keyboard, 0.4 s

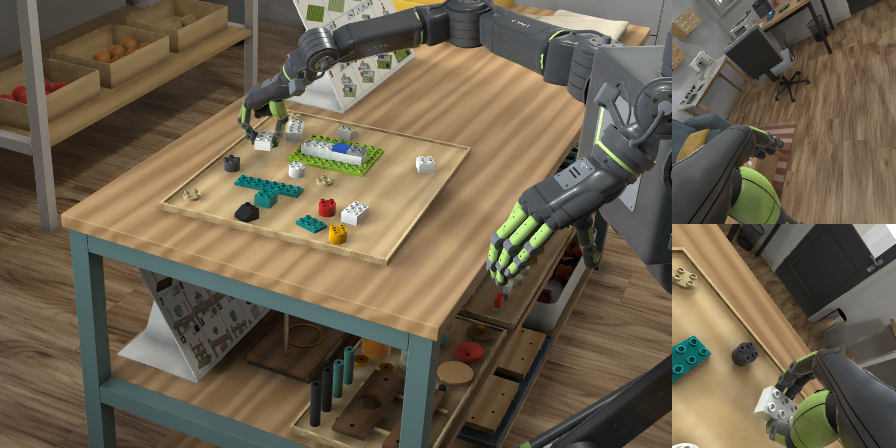R -102 859 1883, 3 99 13, -98 0 19, 26, tips 15 26 124, 24 66 125, 6 67 125, -10 41 58, -21 40 53. L 268 619 1040, 0 100 0, 98 0 19, 96, tips 15 12 123, 21 -106 124, 4 -106 125, -13 -107 122, -28 -104 102. Base. Camera 912, 2 49 87, 100 -4 0

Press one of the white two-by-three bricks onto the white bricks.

R> d14 r7 w3 e16 x15 little 0 1 -2
